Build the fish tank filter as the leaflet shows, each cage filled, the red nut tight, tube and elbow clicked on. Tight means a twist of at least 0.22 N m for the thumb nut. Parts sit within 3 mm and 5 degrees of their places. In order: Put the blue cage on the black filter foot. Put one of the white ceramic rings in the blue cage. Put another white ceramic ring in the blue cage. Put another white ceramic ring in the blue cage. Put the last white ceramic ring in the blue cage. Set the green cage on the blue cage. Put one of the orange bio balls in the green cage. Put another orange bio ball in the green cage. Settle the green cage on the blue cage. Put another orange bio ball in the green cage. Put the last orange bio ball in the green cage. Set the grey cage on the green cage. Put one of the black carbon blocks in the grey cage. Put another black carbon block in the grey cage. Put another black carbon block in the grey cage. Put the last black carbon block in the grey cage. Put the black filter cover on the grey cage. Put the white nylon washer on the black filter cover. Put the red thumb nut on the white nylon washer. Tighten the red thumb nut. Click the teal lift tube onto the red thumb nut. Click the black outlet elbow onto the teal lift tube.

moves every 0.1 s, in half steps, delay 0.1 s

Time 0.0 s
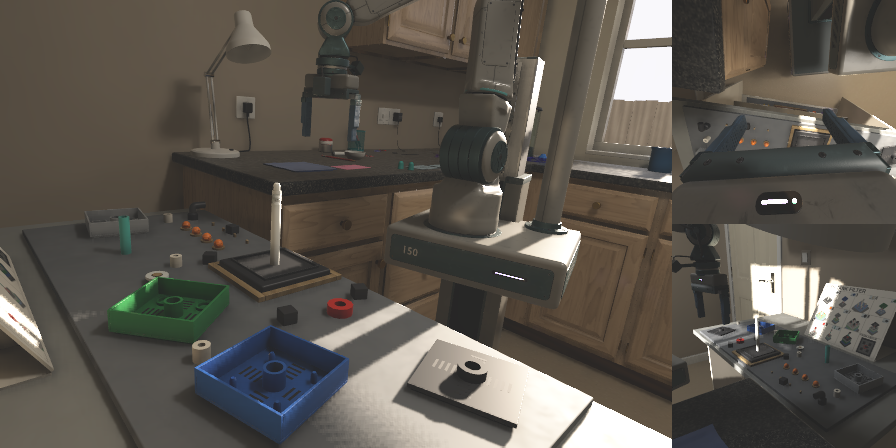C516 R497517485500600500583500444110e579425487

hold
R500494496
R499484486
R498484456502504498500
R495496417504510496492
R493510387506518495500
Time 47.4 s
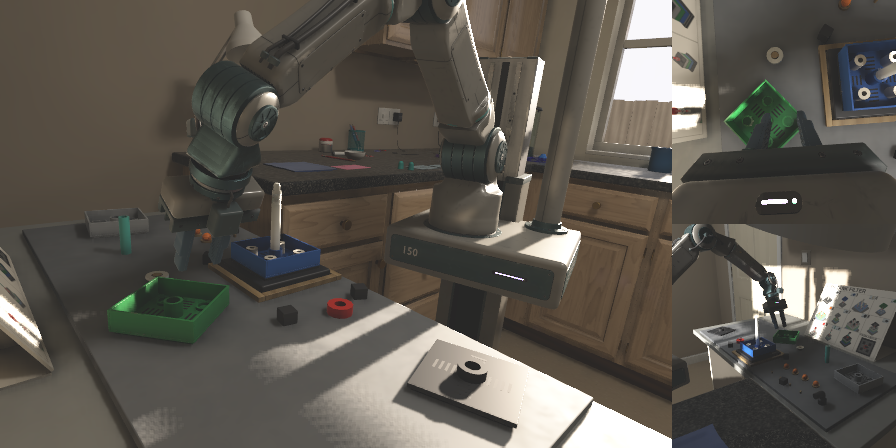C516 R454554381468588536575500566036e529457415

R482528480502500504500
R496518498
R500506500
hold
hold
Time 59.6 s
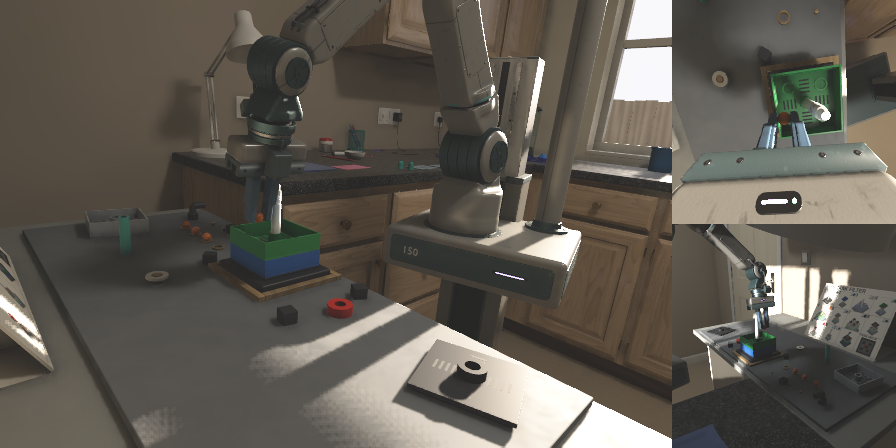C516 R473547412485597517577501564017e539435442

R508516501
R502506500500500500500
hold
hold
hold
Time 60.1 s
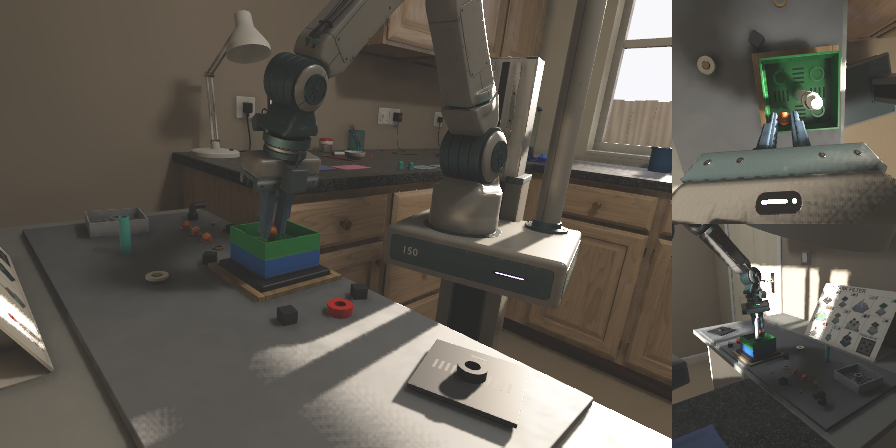C516 R477551412485597517575500566018e540435441

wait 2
R498502500
R498508500
R498516502
R500522502
R500524500
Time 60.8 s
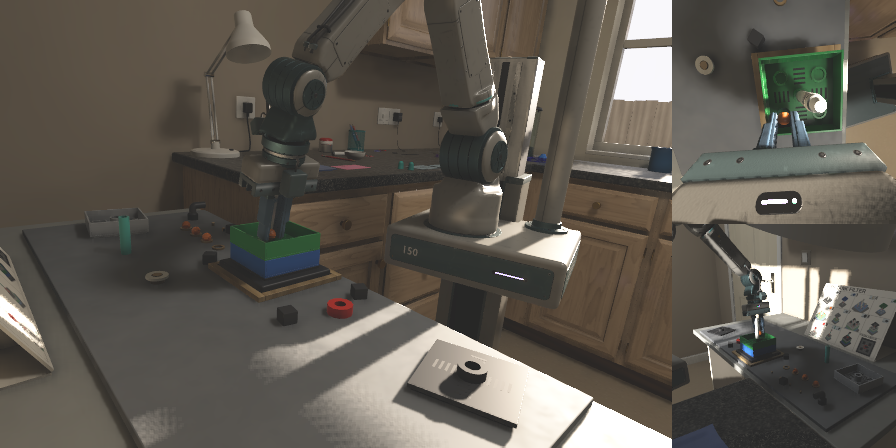C516 R477553412485597517575500566018e539436440

R500522500
R500514500
R500508500
hold
hold
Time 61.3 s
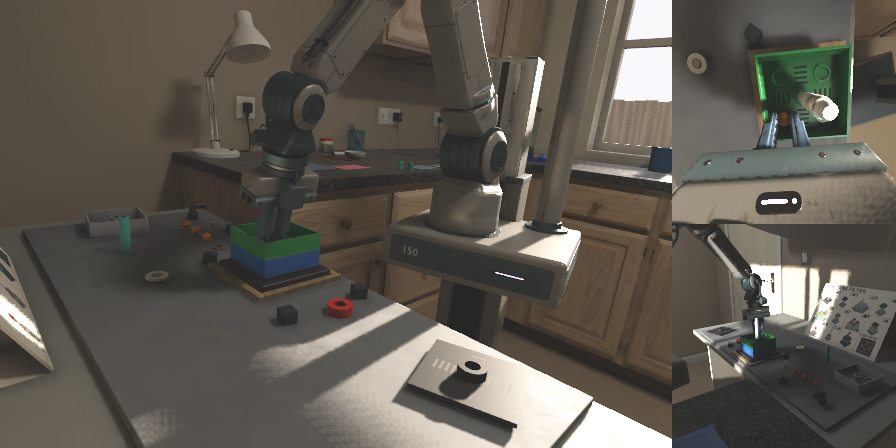C516 R477557412485597517575500566018e537438438

hold
hold
hold
R500500500500500500510
R500500500500500500504
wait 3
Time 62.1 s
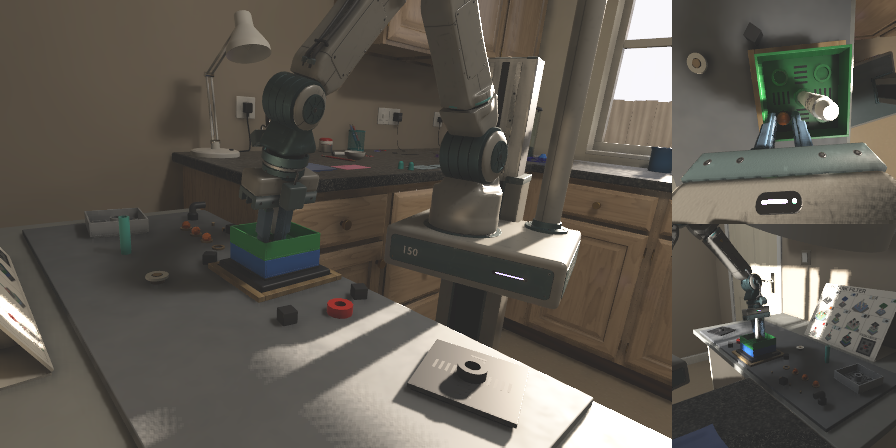C516 R477557412485597517575500566022e537438438

hold
R500490500
R498478500
R488456501
R473440506
R444440525
R414452547500500502504
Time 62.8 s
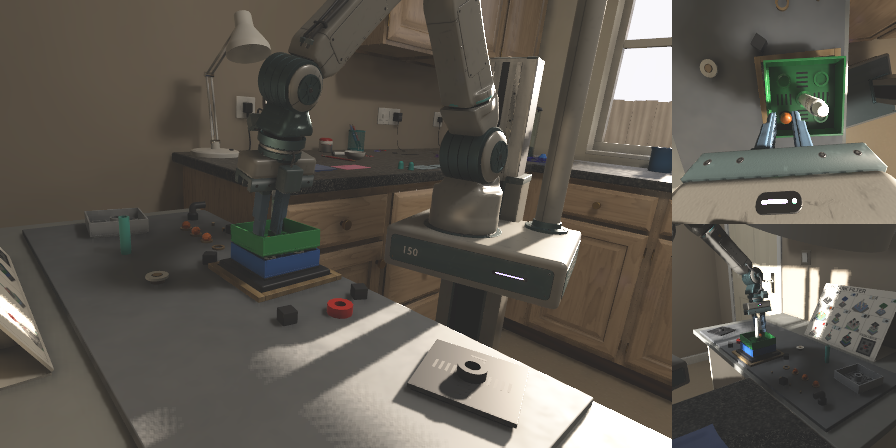C516 R474549413485597517575500566021e539436441

R405482576500500500500
R414508595500500500504
R425530604
R431540607500498502504
R435546607
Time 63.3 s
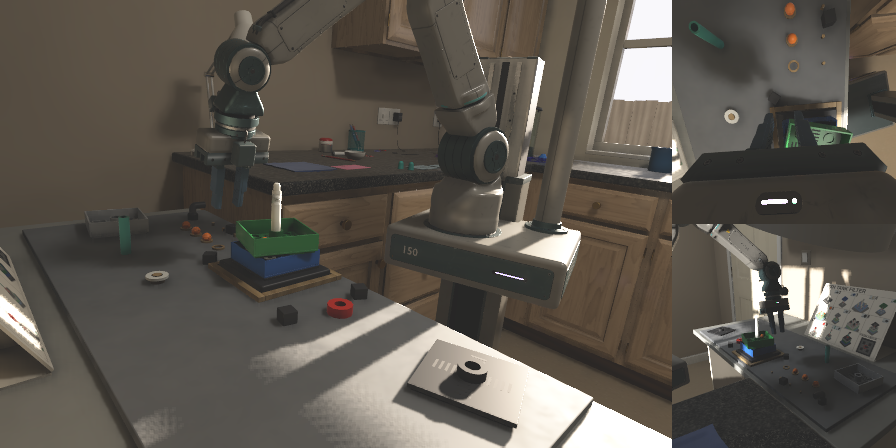C516 R453546433485597517575500566029e529438448

R437546605
R444548596
R453548580
R472542548502500500500
R489532517
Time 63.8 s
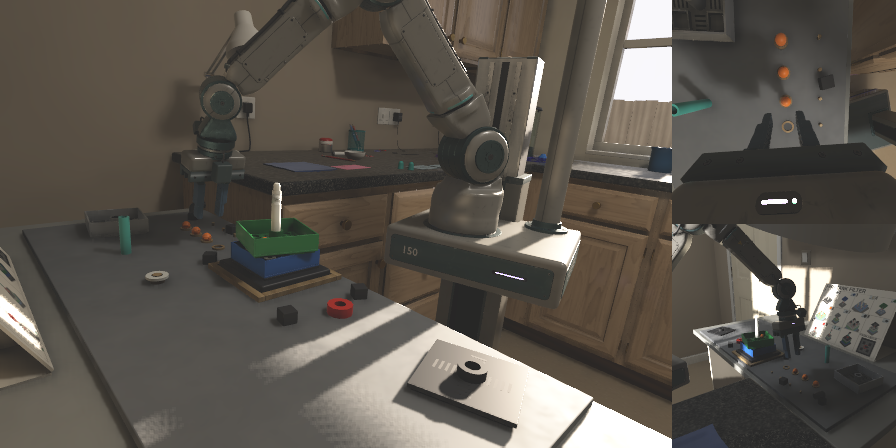C516 R438558459485597517575500567033e515445457

R500518500
hold
hold
hold
hold
R500506500
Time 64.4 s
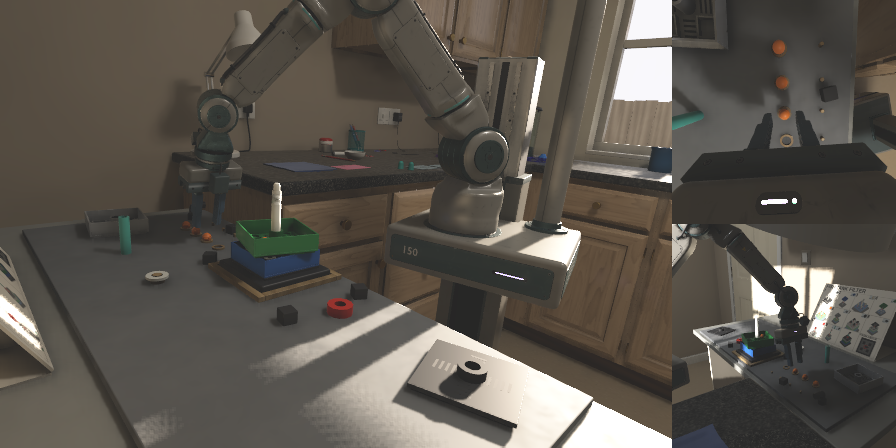C516 R437563461485597518575500567033e512448456

R502516500
R502528500
R500532500
R500528500
R500518500
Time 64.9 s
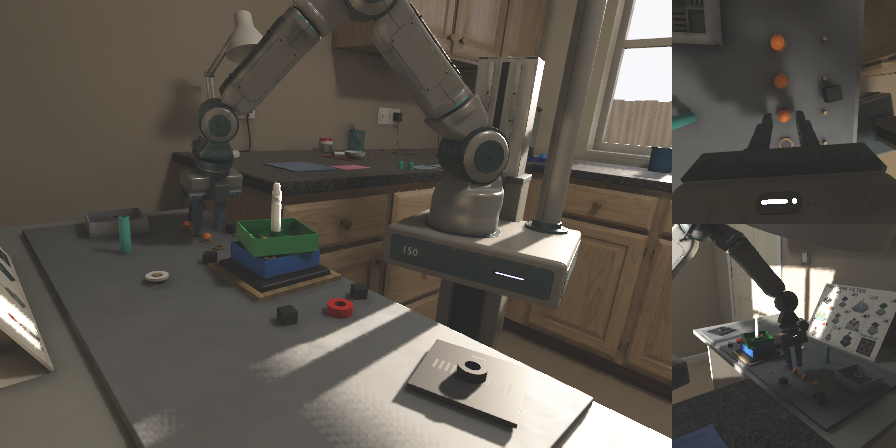C516 R437568461485597518575500567033e510450456

hold
R500504500
hold
R500500500500500500482
hold
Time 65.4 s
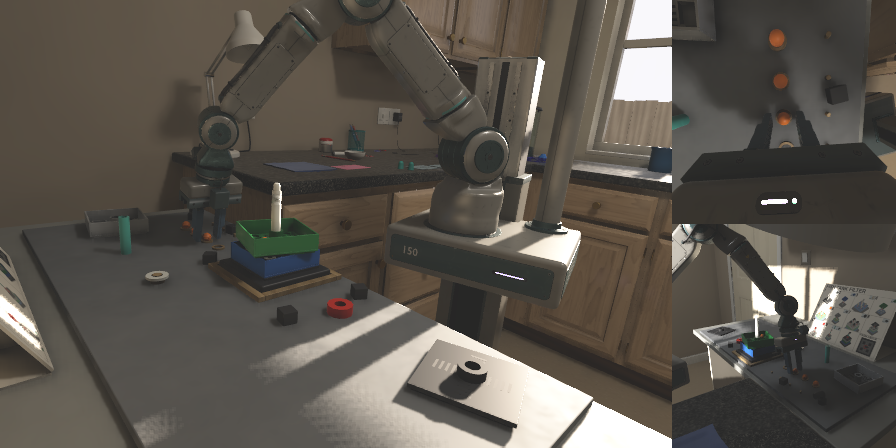C516 R437570461485597518575500567033e509451455

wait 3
R500500500500500500496
hold
hold
R502488500
R504476498
R521460490
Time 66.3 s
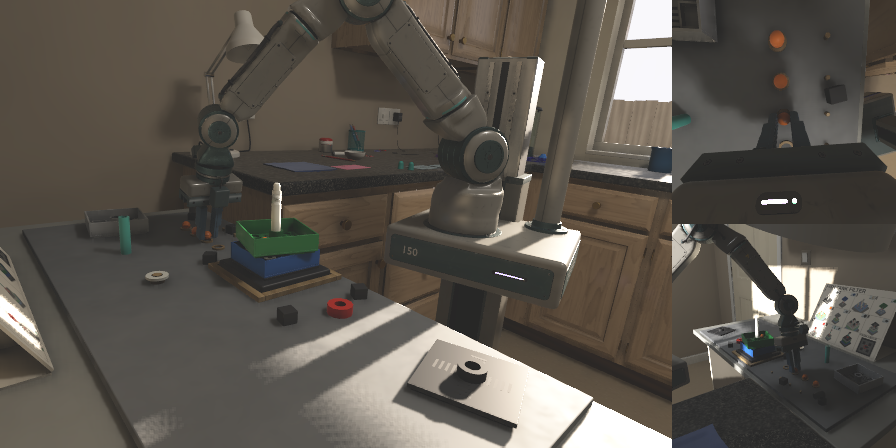C516 R437569461484597518575500567018e509451455

R544450478
R575444462
R598446452e588444481
R609450445
R613452443
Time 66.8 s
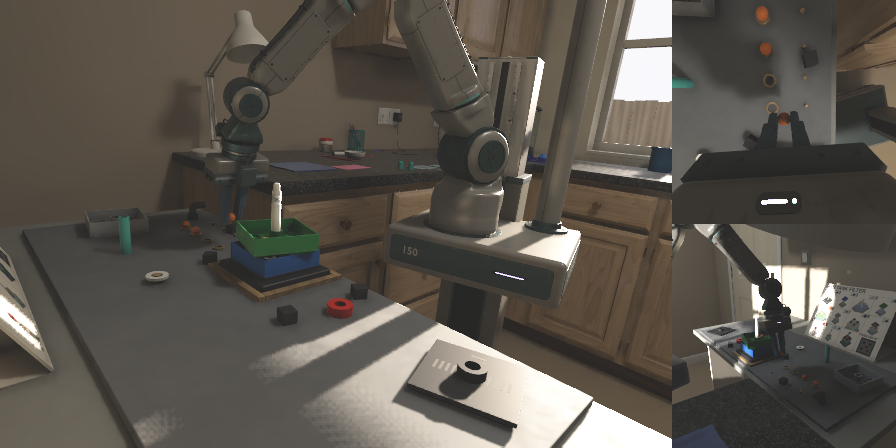C516 R454556452484597517575500567018e524440454

R613454443
R611456439
R606464431
R597476422
R563502419
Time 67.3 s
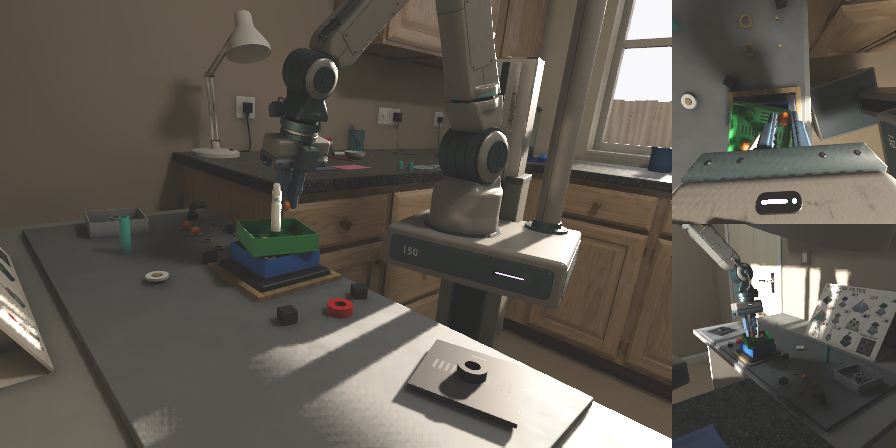C516 R482545435484597517575501567018e548429454

R528526424
R504536448
R500528474
R501514492
R500504498
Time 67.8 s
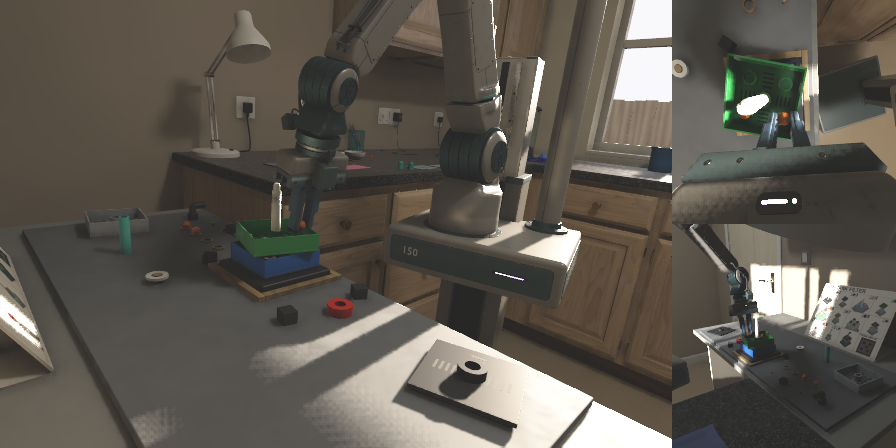C516 R488550421485597517575500566018e547431448

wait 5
R500504500
R498510500
R498518500
R498528500
R498534500
R498540500
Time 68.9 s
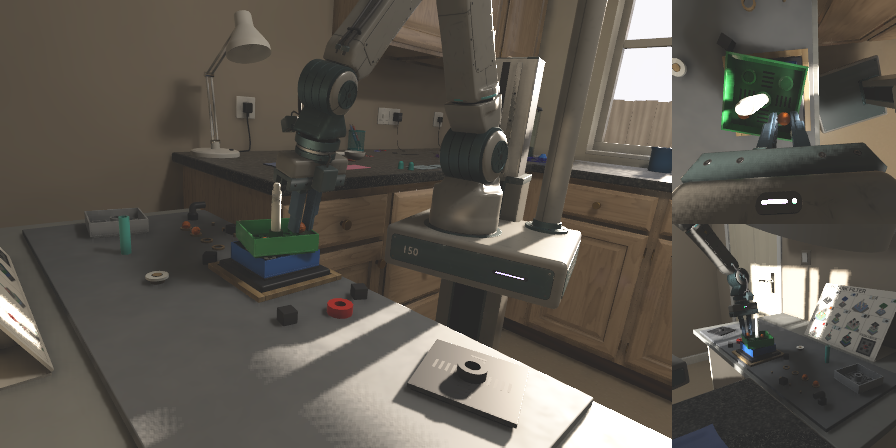C516 R488551421485597518575499566018e546431446

R498540500
R506522502
hold
hold
hold
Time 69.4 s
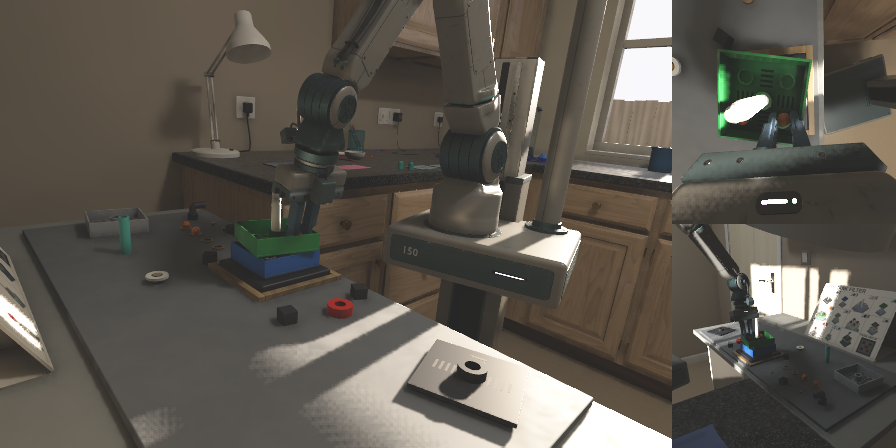C516 R487556421484597517575501567017e544433444

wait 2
R504504502
R504498502
R504486502
R504474502
R504472500
R504478500
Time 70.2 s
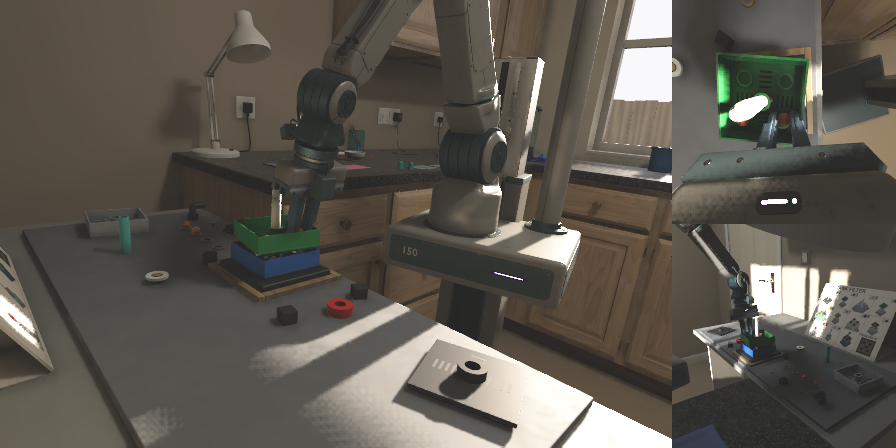C516 R487553421484597517575500566017e545432446

hold
R504494500
hold
hold
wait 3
R502502500
